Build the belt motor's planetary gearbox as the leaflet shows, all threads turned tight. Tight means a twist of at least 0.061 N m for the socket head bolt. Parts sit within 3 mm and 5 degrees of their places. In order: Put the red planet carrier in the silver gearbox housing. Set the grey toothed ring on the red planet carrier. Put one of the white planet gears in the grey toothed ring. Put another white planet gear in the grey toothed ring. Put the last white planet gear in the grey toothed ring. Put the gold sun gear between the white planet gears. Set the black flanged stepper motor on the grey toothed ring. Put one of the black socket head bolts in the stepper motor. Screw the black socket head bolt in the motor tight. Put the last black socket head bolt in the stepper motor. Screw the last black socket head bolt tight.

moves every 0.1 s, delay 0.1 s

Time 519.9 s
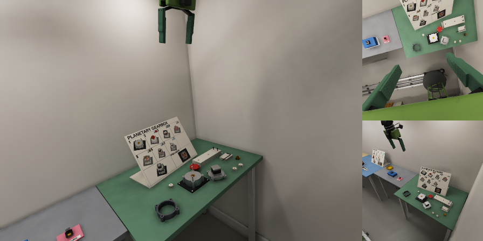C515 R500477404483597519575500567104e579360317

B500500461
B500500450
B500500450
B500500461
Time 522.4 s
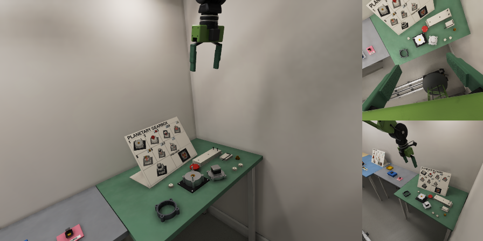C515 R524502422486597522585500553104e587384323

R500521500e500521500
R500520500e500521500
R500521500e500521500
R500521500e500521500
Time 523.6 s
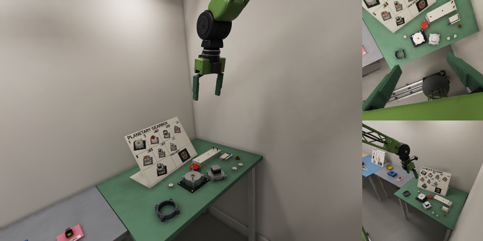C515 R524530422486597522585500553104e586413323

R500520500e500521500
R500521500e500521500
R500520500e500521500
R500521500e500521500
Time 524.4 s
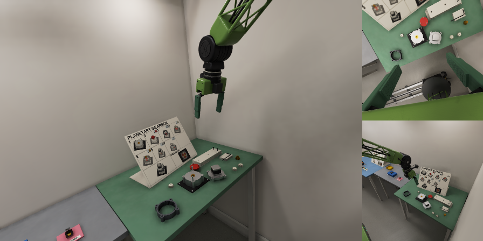C515 R524548423486597522585500553104e587431323

R500520500e500521499
R500517500e501521498
R500513500e502518497
R500508500e501512499
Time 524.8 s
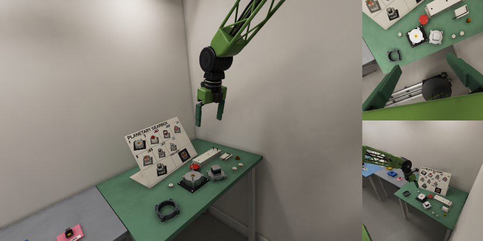C515 R524555423486597522585500553104e587438323

R500504500
hold
hold
hold
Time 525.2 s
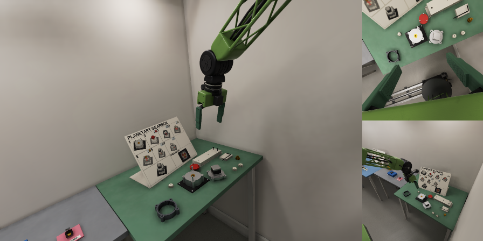C515 R524557423486597522585500553104e587441322

R500501500
hold
R500502500
R500505500e500505500
R500510500e500511499
R500515500e500516499
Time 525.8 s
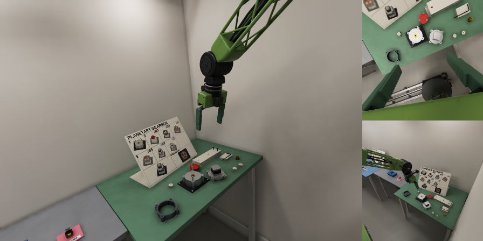C515 R524559423486597522585500553104e587443323

R500519500e500519500
R500524500e499521501
R500527500e499522502
R500525500e499522502
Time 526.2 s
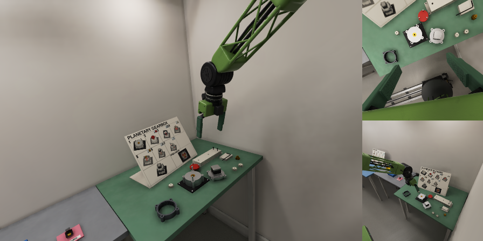C515 R524569422486597522585500553104e587452323

R500522500e500521500
R500521500e500521500
R500520500e500521500
R500521500e500521500
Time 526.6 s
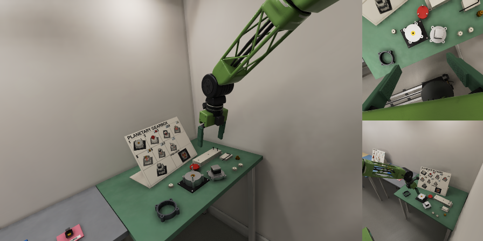C515 R524577423486597522585500553104e587458323

R500521500e500521500
R500521500e500521500
R500521500e500521500
R500520500e500521500
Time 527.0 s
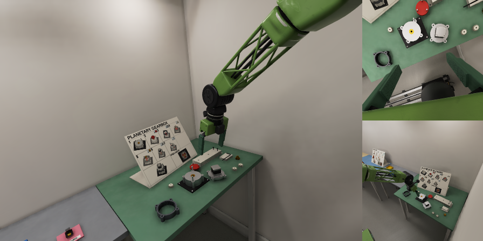C515 R524588422486597522585500553104e587470323

R500521500e500521500
R500521500e500521500
R500522500e500521500
R500521500e500521500
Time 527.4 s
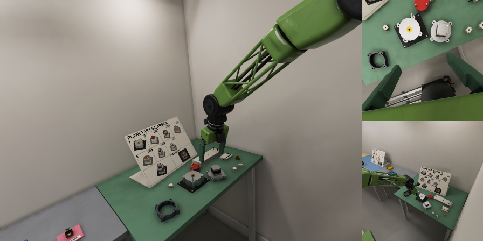C515 R524597423486597522585500553104e586479323

R500521500e500521500
R500521500e500521500
R500520500e500521499
R500521500e500521500
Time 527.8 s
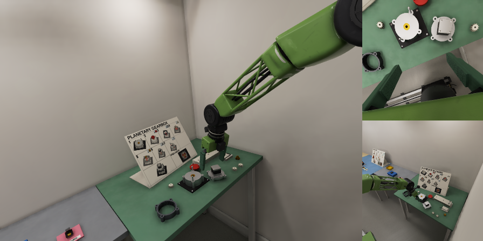C515 R524605423486597522585500553104e586486323

R500520500e500521500
R500517500e501520498
R500512500e502518497
R500507500e501511498
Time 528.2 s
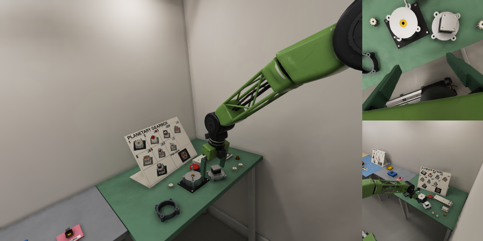C515 R524612422486597522585500553104e587494323

hold
hold
hold
hold
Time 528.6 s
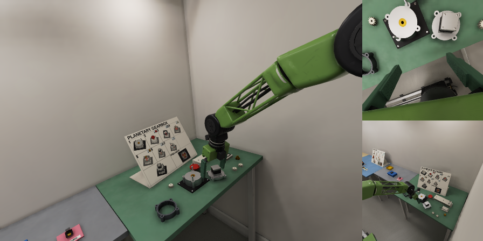C515 R524613423486597522585500553104e587497322

hold
R497500508500502500470
R493500518501504500500
R487501531502507501500
R484501540502510501500
